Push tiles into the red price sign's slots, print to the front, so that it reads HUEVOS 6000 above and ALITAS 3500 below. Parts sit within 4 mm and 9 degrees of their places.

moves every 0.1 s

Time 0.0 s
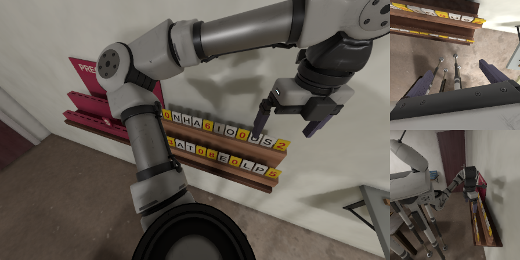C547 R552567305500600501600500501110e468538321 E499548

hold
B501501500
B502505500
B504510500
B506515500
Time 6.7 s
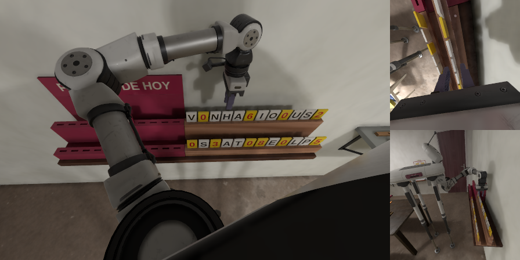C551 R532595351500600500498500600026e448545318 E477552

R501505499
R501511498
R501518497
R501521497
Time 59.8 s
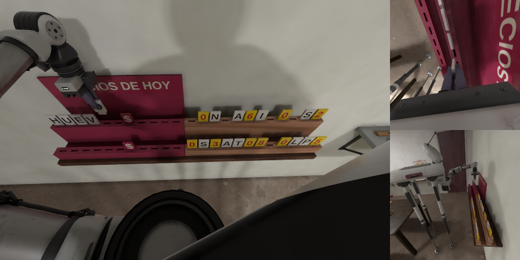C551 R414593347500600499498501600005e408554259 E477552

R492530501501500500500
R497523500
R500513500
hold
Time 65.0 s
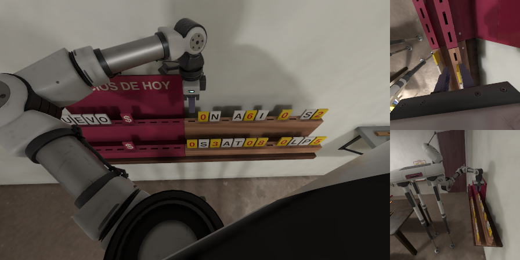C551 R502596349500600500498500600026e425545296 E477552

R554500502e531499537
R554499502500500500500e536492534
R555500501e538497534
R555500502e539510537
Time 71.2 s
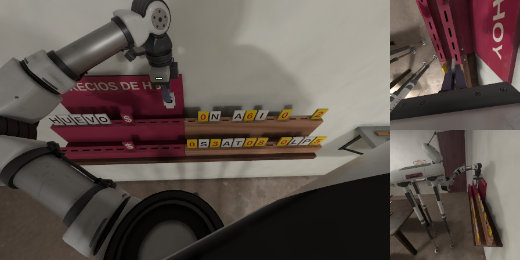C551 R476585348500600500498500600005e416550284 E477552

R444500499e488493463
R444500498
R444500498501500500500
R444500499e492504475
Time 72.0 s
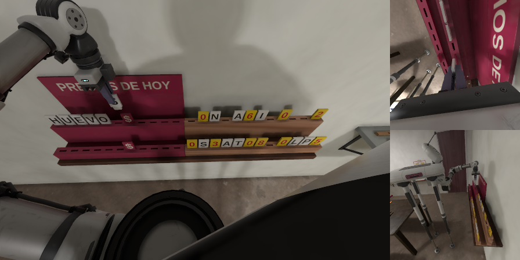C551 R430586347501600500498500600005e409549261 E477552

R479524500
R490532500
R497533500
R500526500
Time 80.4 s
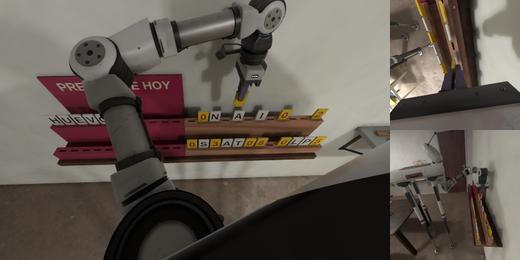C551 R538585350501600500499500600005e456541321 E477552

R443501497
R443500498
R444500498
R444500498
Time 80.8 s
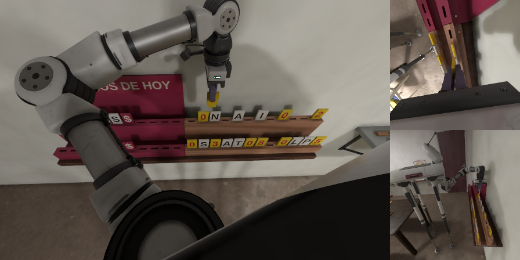C551 R514586349501600500499500600005e437545309 E477552

R444500498
R444500498
R444500498
R444500498e475498460
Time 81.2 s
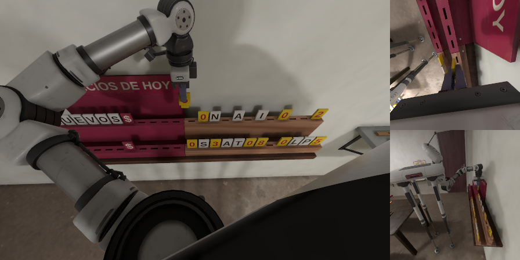C551 R490586349501600500499500600005e422550295 E477552

R444500498e479496460
R444500498e481503464
R444504499e484501464
R445508499e488497465
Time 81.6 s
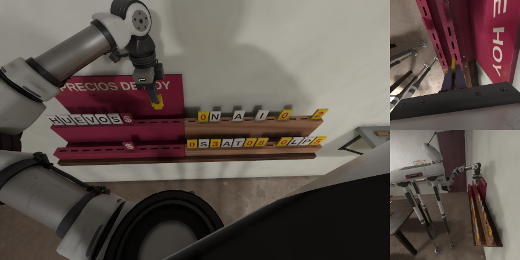C551 R465587348500600499499501600005e414550278 E477552

R449514498e489504470
R455521499501500500500
R468529500
R482531500
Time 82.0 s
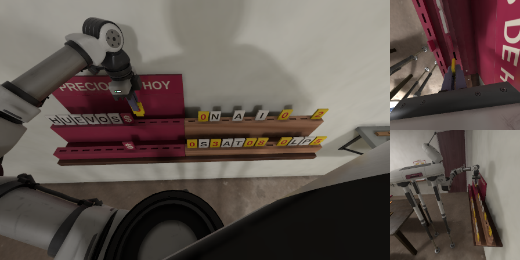C551 R448597348501600500499500600005e409555268 E477552

R493526500
R498518500
R500509500
hold
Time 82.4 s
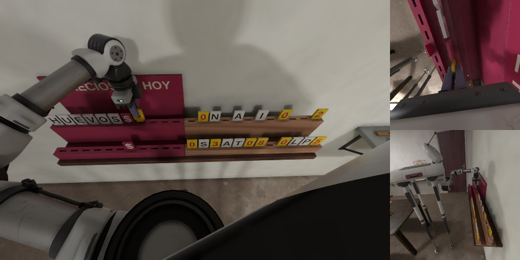C551 R447603348500600500499500600005e408559267 E477552

hold
hold
R500501500
R501503500
R501506499
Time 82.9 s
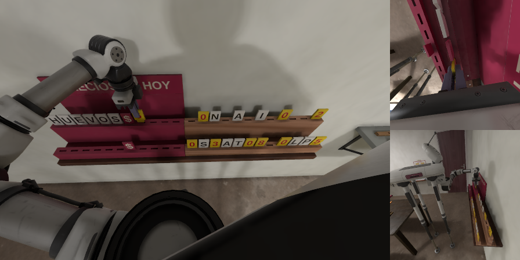C551 R447604348500600500499500600005e408559267 E477552

R500509499
R500510500
R500511500
R500512500
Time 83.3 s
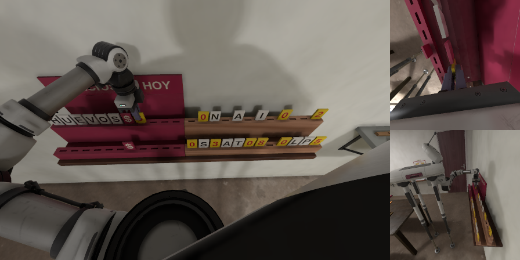C551 R447608348500600500499500600005e407561267 E477552

R500511500
hold
hold
R500501501500500500500
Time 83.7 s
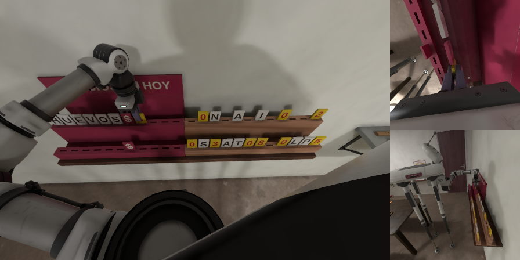C551 R447609348500600500499500600005e407562267 E477552

hold
hold
hold
R500500500500500500500
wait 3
R500500500500500500511
hold
hold
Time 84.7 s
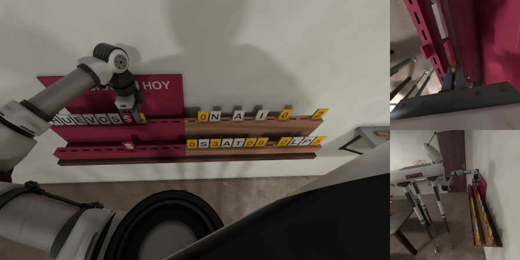C551 R447609348500600500499500600005e407561267 E477552

hold
hold
hold
R500498500500500500510
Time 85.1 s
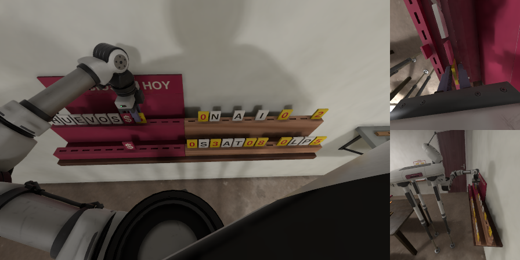C551 R447608348500600500499500600023e407561267 E477552

R500491500
R503482500
R510475500
R519473500
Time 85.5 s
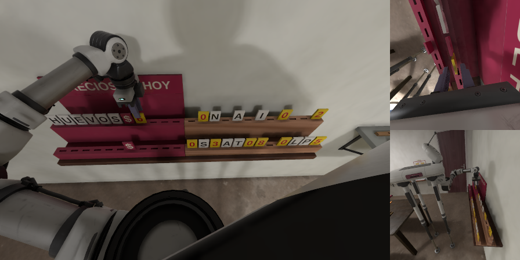C551 R450600348500600500499500600026e408558268 E477552

R533480501499500500500
R545490502
R552497502
R555500502
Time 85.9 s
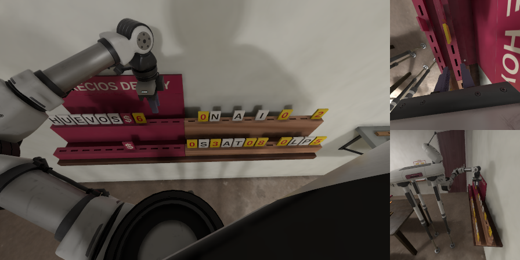C551 R470596348500600500499500600026e413552277 E477552

R556500502
R556500502
R556501502
R554502502
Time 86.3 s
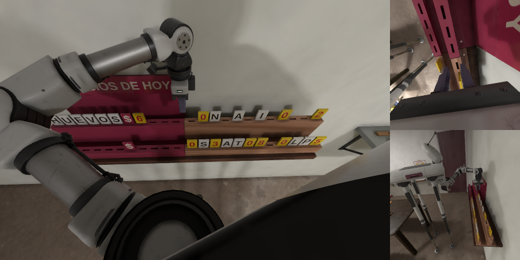C551 R494596349500600500499500600026e421547292 E477552

R549506502
R540513501
R527520501
R514524501
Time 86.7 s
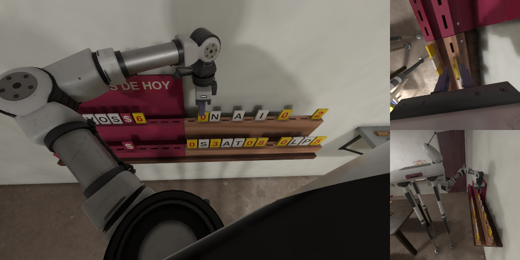C551 R509603349500600500499500600026e430547303 E477552

R506522500
R501517500
R500509500
hold
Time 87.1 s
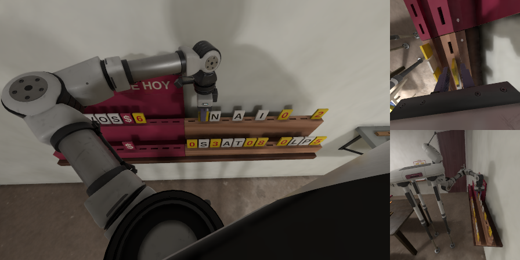C551 R510609349500600500499500600026e430550305 E477552

hold
R500500500500500500474
R500500500
hold
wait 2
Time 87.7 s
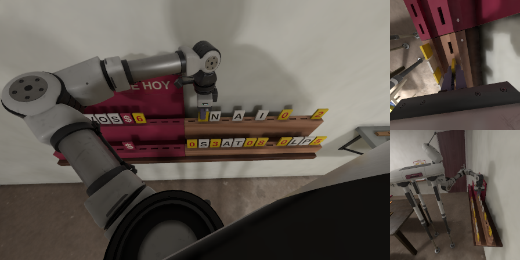C551 R510609349500600500499500600005e430550305 E477552

hold
hold
R500495500
R500488500
R499478500
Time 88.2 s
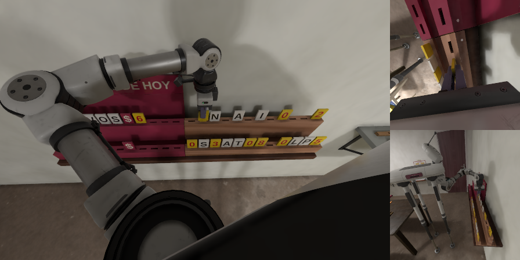C551 R510606349500600500499500600005e430549304 E477552

R498470500
R492465500
R482465499
R468470499
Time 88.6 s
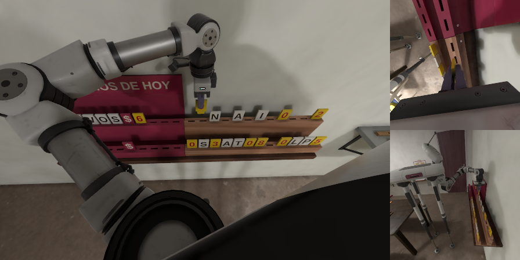C551 R506592349500600500498500600005e429543300 E477552

R457478498
R450487498
R448495498
R447501498
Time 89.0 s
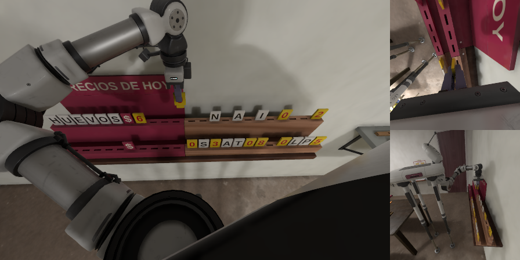C551 R486586349501600500498500600005e420545288 E477552

R447505498
R451512499
R456521499
R468527499
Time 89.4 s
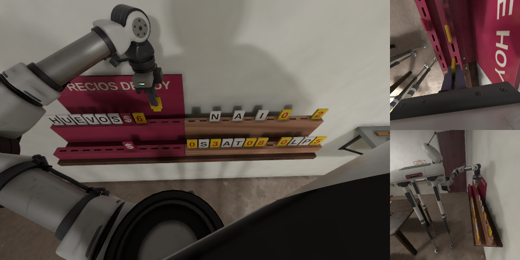C551 R464591348500600500498500600005e412552276 E477552

R481530499
R491527500
R497521500
R500512500
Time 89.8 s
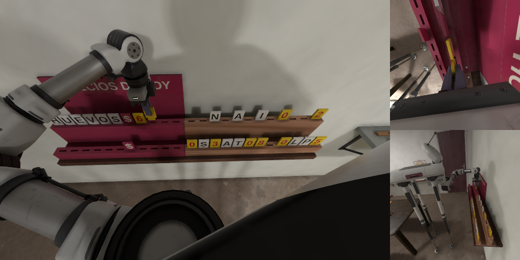C551 R459602348500600499499501600005e410558273 E477552

hold
hold
R500500500
R500502500
R500504500
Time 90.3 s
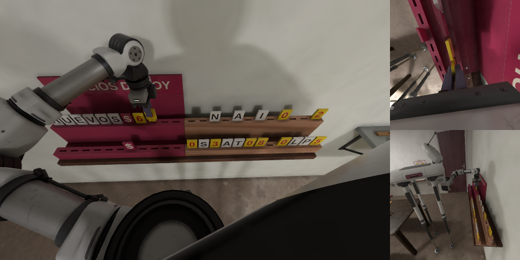C551 R459604348500600500499500600005e410559273 E477552

R500506501
R500508500
R501510500
R500511500
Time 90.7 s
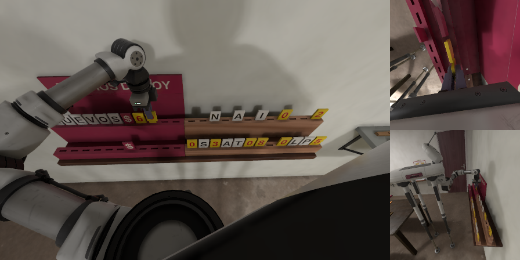C551 R459606348500600500499500600005e409560273 E477552

R500511500
R500511500
hold
R500507500500500500500
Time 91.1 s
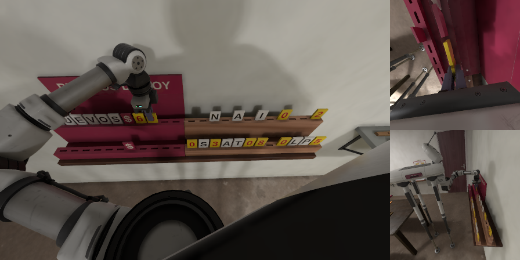C551 R459609349500600500499500600005e409562273 E477552

hold
hold
R500501501
hold
hold
